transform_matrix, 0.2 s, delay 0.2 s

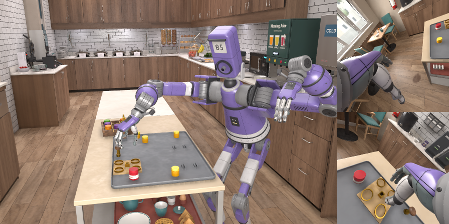R 697 -207 123, -1 0 -100, 93 -36 -1, 52, tips 15 14 125, 24 80 125, 6 81 125, -10 40 66. L 389 392 300, 0 0 -100, -100 0 0, 96, tips 15 12 123, 21 -106 124, 4 -106 125, -13 -107 122. Base. Camera 1536 770 632, -73 -63 -27, -65 76 -2
right matrix: 0.358 0.934 -0.006 0.697 0.934 -0.358 0.001 -0.207 -0.002 -0.006 -1.000 0.123; gripper: 0.052; thumb: 0.015 0.014 0.125; index: 0.024 0.080 0.125; middle: 0.006 0.081 0.125; ring: -0.010 0.040 0.066
left matrix: 0.000 -1.000 0.000 0.389 -1.000 0.000 0.001 0.392 -0.001 0.000 -1.000 0.300; gripper: 0.096; thumb: 0.015 0.012 0.123; index: 0.021 -0.106 0.124; middle: 0.004 -0.106 0.125; ring: -0.013 -0.107 0.122
base: 0.000 0.000 0.000

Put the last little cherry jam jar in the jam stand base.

right matrix: 0.136 0.991 0.002 0.747 0.991 -0.136 -0.004 -0.126 -0.004 0.002 -1.000 0.110; thumb: 0.015 0.013 0.125; index: 0.024 0.079 0.125
left matrix: 0.000 -1.000 0.000 0.388 -1.000 0.000 0.000 0.392 0.000 0.000 -1.000 0.300
